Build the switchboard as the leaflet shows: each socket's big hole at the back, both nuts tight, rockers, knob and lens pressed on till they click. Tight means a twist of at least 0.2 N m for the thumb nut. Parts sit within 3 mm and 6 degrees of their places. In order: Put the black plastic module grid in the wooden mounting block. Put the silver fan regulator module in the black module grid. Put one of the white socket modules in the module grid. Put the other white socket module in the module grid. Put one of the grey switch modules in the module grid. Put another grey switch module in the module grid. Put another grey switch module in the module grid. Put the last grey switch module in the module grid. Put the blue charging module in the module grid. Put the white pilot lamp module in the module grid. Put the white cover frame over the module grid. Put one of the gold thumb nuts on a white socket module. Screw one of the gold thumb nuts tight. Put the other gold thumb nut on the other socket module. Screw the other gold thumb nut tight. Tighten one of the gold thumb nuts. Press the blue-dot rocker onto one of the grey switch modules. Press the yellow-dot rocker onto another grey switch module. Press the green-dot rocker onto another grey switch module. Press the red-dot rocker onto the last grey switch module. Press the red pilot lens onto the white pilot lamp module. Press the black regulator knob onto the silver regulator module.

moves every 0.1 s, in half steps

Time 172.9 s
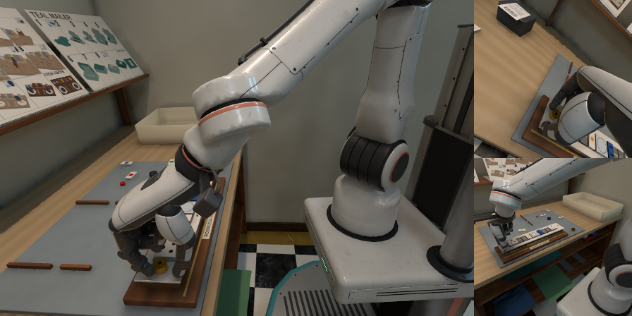C526 R461585328499600500400499508016t521541676i522595679m509562606r486557594l469556585e572481385

R482502542
R460500519i499493499
R462500480
R485500455
R518500461t504506499
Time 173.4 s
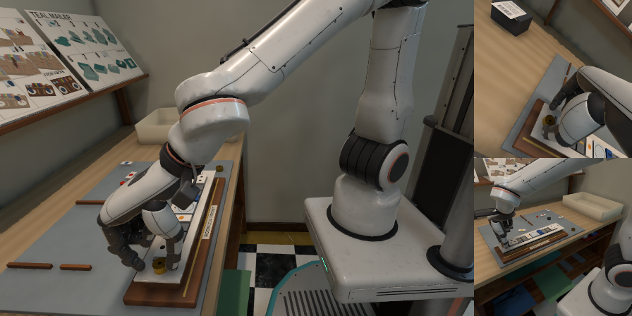C526 R455586330501600500400501508021t517535677i521591678m509562605r486557594l469556585e568481382

R544500486t504508499i500501500
R543500523t501502500
R519500548
R482500542
R458500521t500499500i500493498
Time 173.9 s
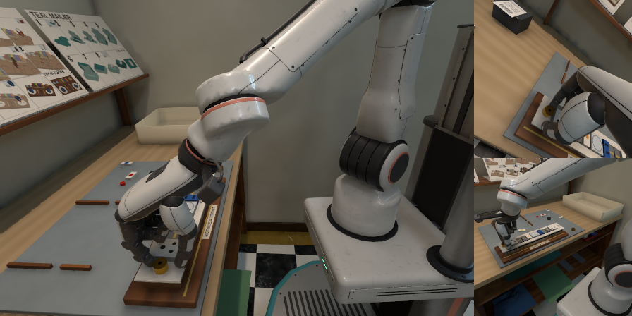C526 R459586332500600500400500508015t522541677i521595679m509562605r486557594l469556585e573481386

R462500480i500496499
R485500455i500499500
R518498461t503507499
R543498488t503508499
R541498525t500502500i499500500
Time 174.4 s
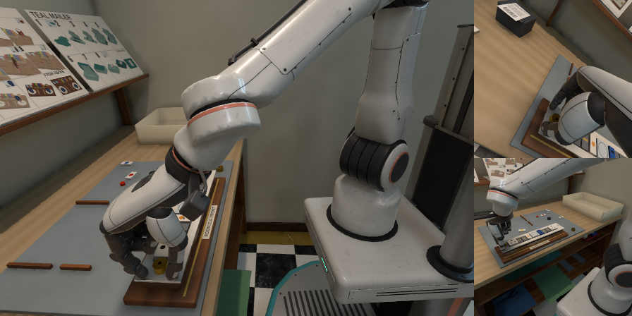C526 R458586326501600500400501508015t521541677i522592678m509562605r486557594l469556585e570481383

R517500546
R482502542t500499500
R458500518i500494499
R462500480
R485500455i500498500
